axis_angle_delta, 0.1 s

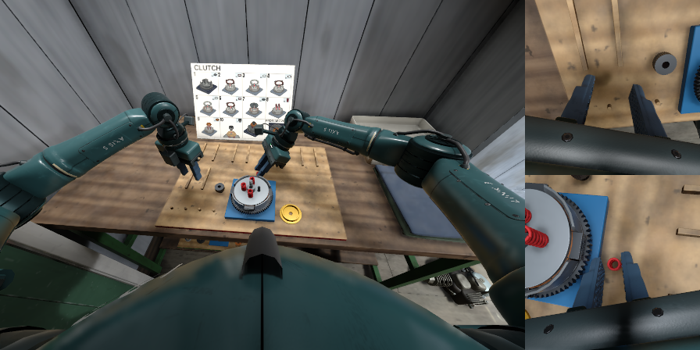R 521 9 50, -15 53 -83, 96 27 0, 22. L 468 220 96, 0 -1 -100, -41 -91 1, 42. Base. Head 0 49. Camera 107 0 500, 66 0 -75, 0 -100 0

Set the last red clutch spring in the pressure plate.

right position: 0.0 0.0 -0.6; rotation: 0.31 -0.90 -0.30 0.1
base: 0.0 0.0 0.0
head: 0.1 0.0
